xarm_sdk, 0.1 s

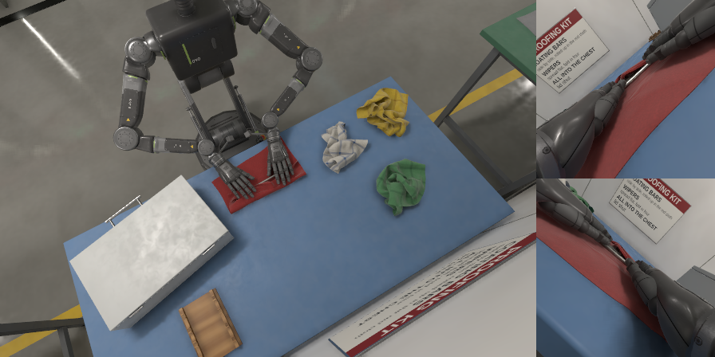R 553 -102 806, 44 12 -89, 86 24 46, 30, tips 55 104 74, 27 143 97, 4 154 101, -17 144 97, -40 124 84. L 567 60 803, 43 -12 -89, -87 22 -45, 30, tips 55 -104 75, 27 -145 96, 4 -154 101, -17 -146 96, -40 -123 85. Base. Camera 1054 -152 2019, -36 12 -92, 46 88 -6
right.set_servo_cartesian([553.4, -101.6, 806.3, 152.7, 0.1, 105.8])
right.set_gripper_position(262)
right.move_thumb(55.0, 103.9, 74.3)
right.move_index(26.8, 143.2, 96.9)
right.move_middle(4.0, 153.8, 101.3)
right.move_ring(-17.3, 144.5, 96.5)
right.move_little(-40.5, 124.1, 83.9)
left.set_servo_cartesian([566.9, 60.2, 803.1, -153.5, -0.6, -104.2])
left.set_gripper_position(270)
left.move_thumb(55.1, -103.9, 74.7)
left.move_index(26.8, -144.5, 95.6)
left.move_middle(4.2, -154.3, 101.0)
left.move_ring(-17.4, -145.8, 96.2)
left.move_little(-39.6, -122.9, 85.2)
base.move(0.0, 0.0, 0.0)

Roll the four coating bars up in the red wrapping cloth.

right.set_servo_cartesian([553.2, -102.4, 801.9, 153.9, -0.4, 105.5])
right.set_gripper_position(252)
right.move_thumb(55.0, 103.9, 74.4)
right.move_index(26.8, 143.5, 96.7)
right.move_middle(4.5, 151.6, 104.1)
right.move_ring(-18.8, 141.7, 99.2)
right.move_little(-40.5, 124.4, 83.8)
left.set_servo_cartesian([566.7, 60.0, 800.7, -153.9, -0.7, -104.3])
left.set_gripper_position(260)
left.move_thumb(55.2, -104.0, 74.6)
left.move_index(26.8, -143.7, 96.6)
left.move_middle(4.2, -152.9, 102.5)
left.move_ring(-17.2, -144.5, 97.8)
left.move_little(-39.6, -122.8, 85.3)
base.move(-0.1, 0.0, 0.0)
